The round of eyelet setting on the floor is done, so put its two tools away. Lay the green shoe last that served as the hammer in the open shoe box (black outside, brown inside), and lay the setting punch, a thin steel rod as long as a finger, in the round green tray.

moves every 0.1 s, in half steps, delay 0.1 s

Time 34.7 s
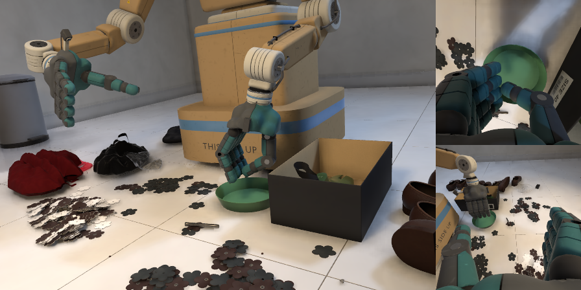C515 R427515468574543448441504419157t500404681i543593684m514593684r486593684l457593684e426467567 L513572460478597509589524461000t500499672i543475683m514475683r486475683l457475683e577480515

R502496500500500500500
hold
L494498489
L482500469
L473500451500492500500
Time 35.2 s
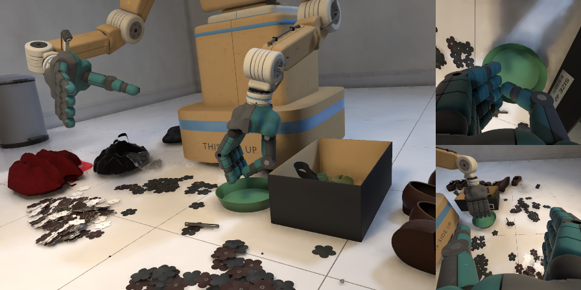C515 R427516468574543448441504419157t500404681i543593684m514593684r486593684l457593684e426467567 L512572458478597509589524461000t500499672i543475683m514475683r486475683l457475683e577481514

L474500447500480500500
L476500456500468502500
L481500467500458502500
L484500473498456502500
L484500475498456502500
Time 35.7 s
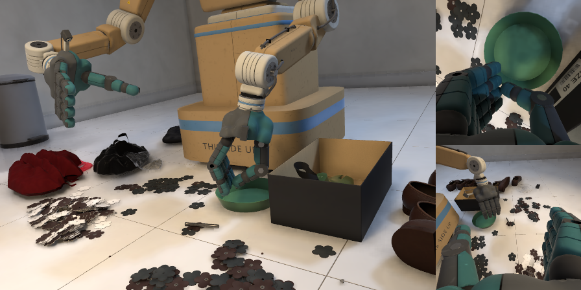C515 R427516468574543448441504419157t500404681i543593684m514593684r486593684l457593684e426467567 L506573447476597504596524486000t500499672i543475683m514475683r486475683l457475683e572480504

L482498475497456504500
L480498475498454502500
L479500479498454502500
L477500480498456502500
L477502480498456502500
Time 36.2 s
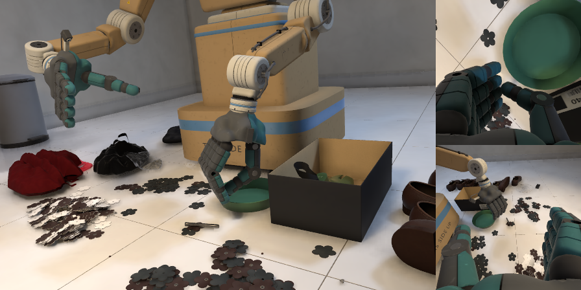C515 R427516468574543448441504419157t500404681i543593684m514593684r486593684l457593684e426467567 L500574440475596492593526527000t500499672i543475683m514475683r486475683l457475683e568480504

L475500480498456502500
L472500486498456502500
L470500487498454502500
L469502489498454502500
L469502493498456502500
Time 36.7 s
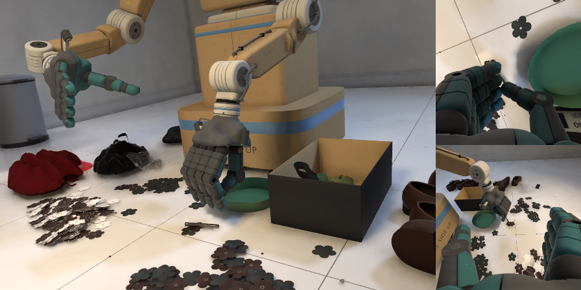C515 R427516468574543448441504419157t500404681i543593684m514593684r486593684l457593684e426467567 L493575435480596481573528563000t500499672i543475683m514475683r486475683l457475683e560480503

L468500495498456502500
L468500499498456502500
L467500503498456502500
L469500507498456502500
L475500506498464502500
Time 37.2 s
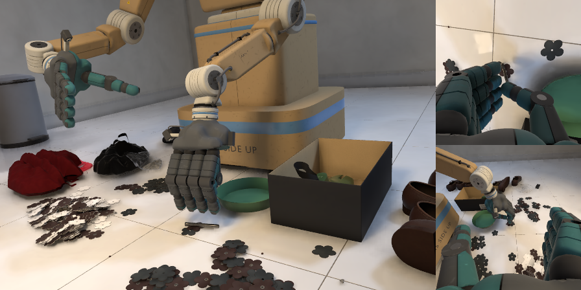C515 R427516468574543448441504419157t500404681i543593684m514593684r486593684l457593684e426467567 L484576434488595473540530587000t500499672i543475683m514475683r486475683l457475683e549478502

L481500505500474502500
L490498502500484500500
L495496503
hold
hold
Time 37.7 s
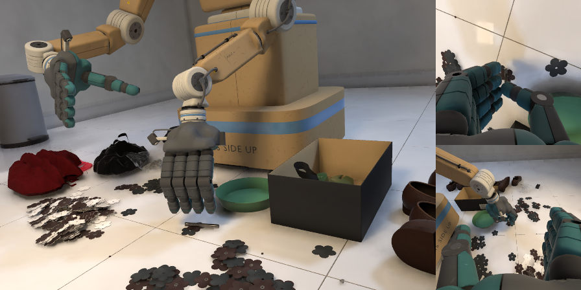C515 R427516468574543448441504419157t500404681i543593684m514593684r486593684l457593684e426467567 L480577435493595471524530592000t500499672i543475683m514475683r486475683l457475683e542476501

Lt500506503
Lt500496497i500492500m500492500r500492500l500492500
Lt500494496
Lt500492495i500492500m500492500r500492500l500492500
Li500491500m500491500r500491500l500491500
Li500491501m500491501r500491501l500491501
